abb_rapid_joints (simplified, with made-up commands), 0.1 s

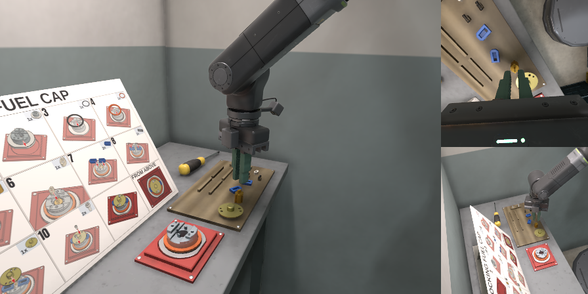R joints -3 44 88 0 49 113, 563 -36 65, 0 0 -100, -94 33 0, 12. Torso joints 469. Base. Camera 295 455 344, 51 -78 -35, -83 -56 2
MoveAbsJ [-3.3,43.9,87.5,-0.1,48.5,112.9], v10, fine, tool0;
g_MoveTo 11.5;
Set_torso [468.7];
Set_base [0.0,0.0,0.0];

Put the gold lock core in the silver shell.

MoveAbsJ [-3.4,44.7,87.8,-0.1,47.6,113.0], v40, fine, tool0;
